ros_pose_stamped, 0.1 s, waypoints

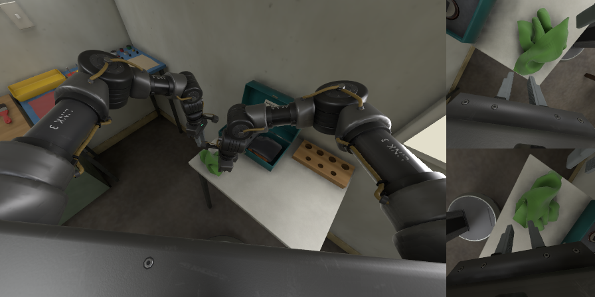R 459 46 84, 10 21 -97, 99 10 12, 30. L 581 149 82, -12 -10 -99, -97 24 10, 30. Base. Head 5 55. Camera 122 6 696, 57 5 -82, 9 -100 0
right_pose: {position: {x: 0.4593, y: 0.0458, z: 0.0839}, orientation: {x: -0.661, y: -0.741, z: -0.112, w: 0.034}}
right_gripper: {position: 0.0301}
left_pose: {position: {x: 0.5812, y: 0.1490, z: 0.0820}, orientation: {x: 0.615, y: -0.784, z: 0.002, w: 0.081}}
left_gripper: {position: 0.0298}
base: {forward: 0.0000, left: 0.0000, turn_left: 0.000}
head: {pan: 0.086, tilt: 0.959}

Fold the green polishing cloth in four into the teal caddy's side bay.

right_pose: {position: {x: 0.4575, y: 0.0493, z: 0.0778}, orientation: {x: -0.567, y: -0.813, z: -0.135, w: 0.004}}
left_pose: {position: {x: 0.5790, y: 0.1477, z: 0.0763}, orientation: {x: 0.612, y: -0.785, z: -0.040, w: 0.088}}
head: {pan: 0.102, tilt: 0.959}
